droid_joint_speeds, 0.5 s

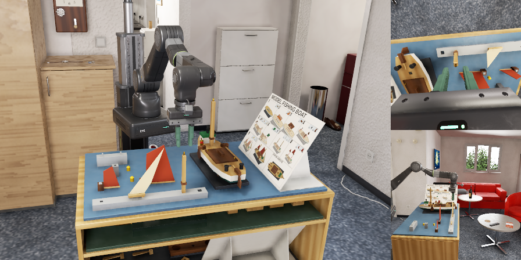R joints 7 61 33 0 85 8, 759 -151 227, 0 0 -100, -25 -97 0, 30. Torso joints 480. Base. Camera 1787 -701 713, -81 47 -35, 49 87 3

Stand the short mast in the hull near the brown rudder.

[0.00, 0.03, 0.04, 0.00, -0.06, 0.00, 0.73, 0.000, 0.000, 0.000, 0.000]
